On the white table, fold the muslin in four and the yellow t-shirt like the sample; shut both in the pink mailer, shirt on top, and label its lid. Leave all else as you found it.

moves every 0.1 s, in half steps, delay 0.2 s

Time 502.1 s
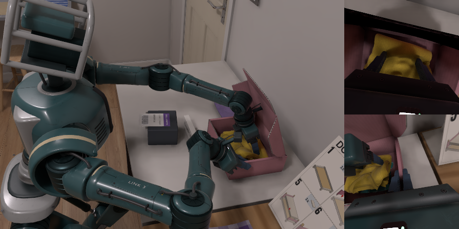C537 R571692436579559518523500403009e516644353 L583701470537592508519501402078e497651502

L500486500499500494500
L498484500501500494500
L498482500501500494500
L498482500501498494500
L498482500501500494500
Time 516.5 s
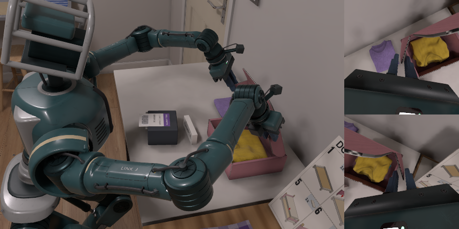C537 R582659433551583525572475435018e514624357 L566659501557582500464525410017e478635545

R506508503 L508508501
R506508503 L506506501
hold
hold
L500500500
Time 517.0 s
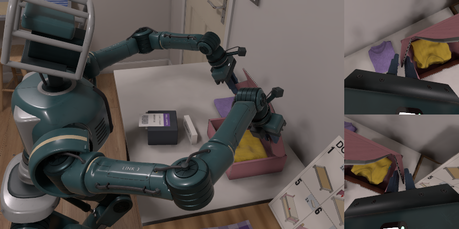C537 R584662434551583525572476435016e515625358 L568662501557582500464525410017e479637545

R500500500500500500496 L500500500500500500496
hold
R500500500500500500496 L500500500500500500496
hold
R500500500500500500497 L500500500500500500497
hold
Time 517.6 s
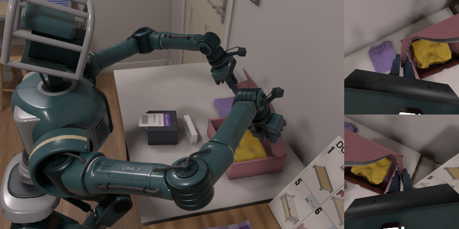C537 R584662434551583525572475435008e515625358 L568662501557582500464525410010e479637545

L500500500500500500497
hold
R500500498500500500497
hold
hold
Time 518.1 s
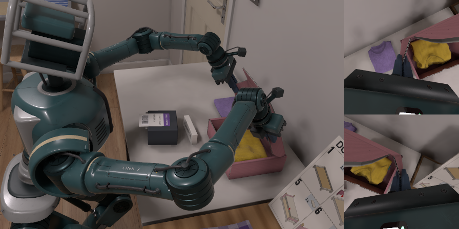C537 R584662434550583525572476435003e515625358 L568662501557582501464525410002e479637544

R500500500500500500505 L500500500500500500505
hold
hold
hold
hold
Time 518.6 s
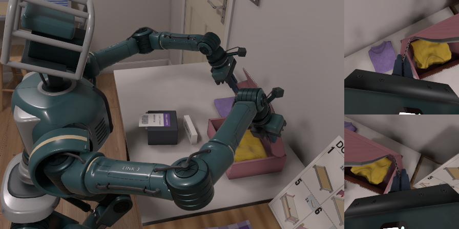C537 R584662434550583525572476435002e515625358 L568662501557582501464526410003e479637544

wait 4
L500498500500500502500
R502498500500502502500 L502498500497500504500
R504498501499502504500 L504496501497500506500
R504496501499500504500 L504496501497498506500
R504496501499500504500 L504496501497498506500
R504496501499502504500 L504496501497498506500
R506496501499504506500 L504496501497498506500
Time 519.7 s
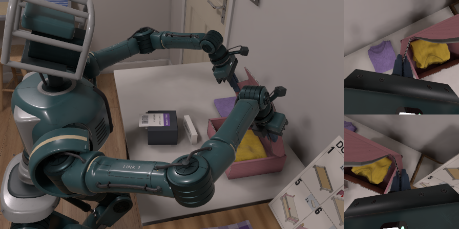C537 R584661434547585524573478435002e516625360 L569661501554584500464523410003e481636543

R506496501499504506500 L504496501497496506500
R506496501499504506500 L506496499497496508500
R504496503499504504500 L504496501497496508500
R506496503499504504500 L504496501497496506500
R506496503499506506500 L504496499497494508500
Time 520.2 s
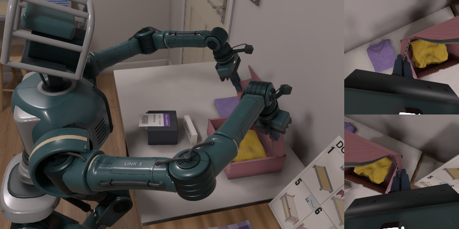C537 R585660435543587523572481433002e517624363 L570660501549587499465519408003e482635540

R506496503501508506500 L507496497495492507500
R505496505501512506500 L507496497495490507500
R505496507501516508500 L507496497492486509500
R503494507503518509500 L507496495492482509500
R503496509503520507500 L505498493493480507500
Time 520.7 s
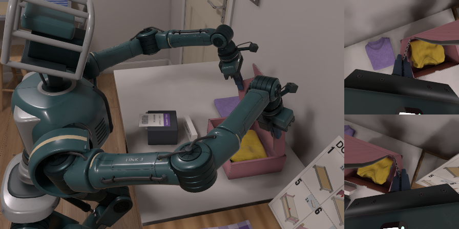C537 R587659436539590520568487428002e518624368 L572659501544590499471514405003e485633536

R503496509503522505500 L503498492493478505500
R499498508504522503500 L501500492493478505500
R497500508504520501500 L499500492495478503500
R497500508504520501500 L499502492496478501500
R497500508504522501500 L499502492496480501500
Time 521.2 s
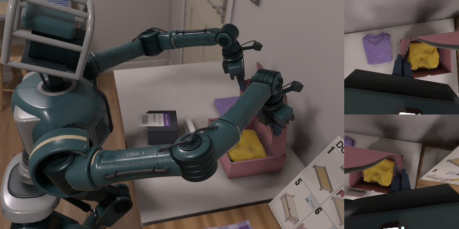C537 R587658438537592516552493415002e518622374 L573658498540591503491507401003e488632530

R497500508504522501500 L499502492494480501500
R497500508504522499500 L499502492494478501500
R497500508504522499500 L500502490496478499500
R496500510504522499500 L502502490496478499500e504492488
R496502510504522499500 L500502490494478499500
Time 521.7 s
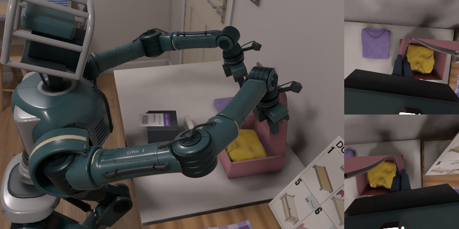C537 R586658440539591512536497407002e518621376 L572658496540591506509503400003e489632528

R495502507505520497500 L497502491494480497500
R493504505505518495500 L495504491497482495500
R493504505505516495500e497492495 L495504491497484493500
R493504503505512495500 L495504493499488494500
R491504503503508492500 L495504495499492494500
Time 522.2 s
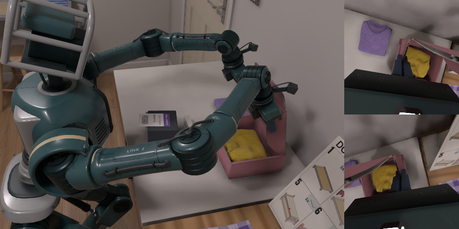C537 R584659442543590509519501402002e518620377 L572659494542590511527499404003e489631527

R492506501503506492500 L492506497499494494500
R492506499501504492500 L492506499499496494500
R494506497501502492500 L492504499501498494500
R494506497501500492500 L492504499501500492500
R494506497501500492500 L492506499501500492500
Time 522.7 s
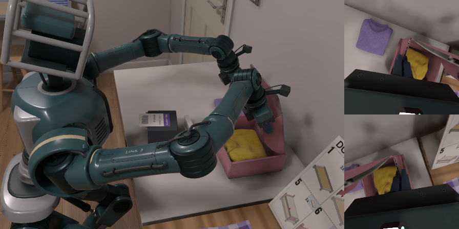C537 R582660442549587509513503401002e517619374 L570660493548587513532497405003e488632530

R492506497501502492500 L492506499501498492500
R492506499501502492500 L492506499501498492500
R492506497501500492500 L492504499501500492500
R494506497501500492500 L494504499501500494500
R494508497501502492500 L494506499501498492500
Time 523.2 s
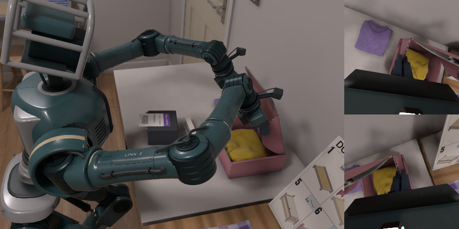C537 R580662442556582511514504401002e516620369 L568662492555582515532496405003e486634535

R494508499501502492500 L492506499501498492500
R492508497501502492500 L492506499501500492500
R492508497501500492500 L494506499501500492500
R494508497501500492500 L494506499501500492500
R494508499501502492500 L492506499501498494500
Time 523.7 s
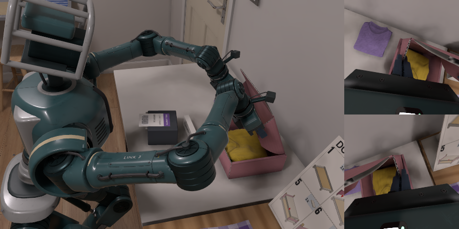C537 R578664441561578512514505401002e516620366 L567664492560579516531495405003e485636537

R494508499501502492500 L492506499501498492500
R494508497501502492500 L494506499501500492500
R494508497501500492500 L494506499501500492500e495498507
R494508497501500492500e497496493 L494506499501498494500
R494508497501502492500 L494504499501500492500
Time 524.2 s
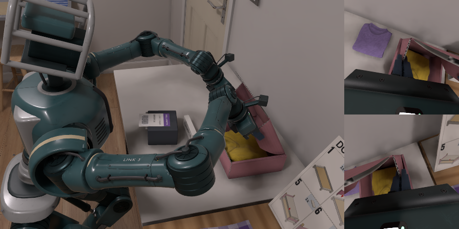C537 R577665441567573513514505401002e516621363 L565666491565574517531495405003e483637539

R494508497501502492500 L492506499501500492500
R496508499501502492500 L494508499501498492500
R496508499501502492500 L494506499501498492500
R496508497501500492500 L494506499501500492500
R494510497501500492500 L494506499501500492500
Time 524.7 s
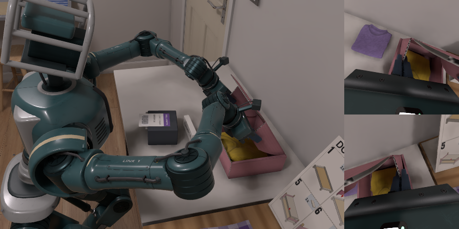C537 R575668441572568515515506401002e515622361 L563668491571568519531494405003e482638542

R496510497501502494500 L494508499501500494500
R496510499501502494500 L494508499501500494500
R496508497501502492500 L494508499501500492500
R494508497501500492500 L496506499501500492500
R494508499501500492500 L496506499501500492500
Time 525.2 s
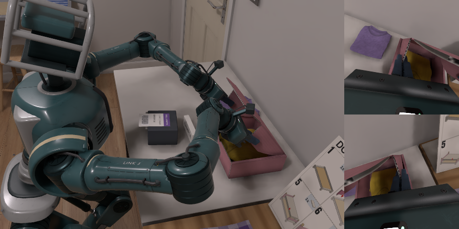C537 R574670440577562516515506401002e515623360 L562670491575563520530494405003e481640543

R496510499501500492500 L496508499501498492500
R496510499501500492500 L494508499501498492500
R496510497503502492500 L494508499501500492500
R496510497501502494500 L496508499501500492500
R496508497501500494500 L496508499501500494500
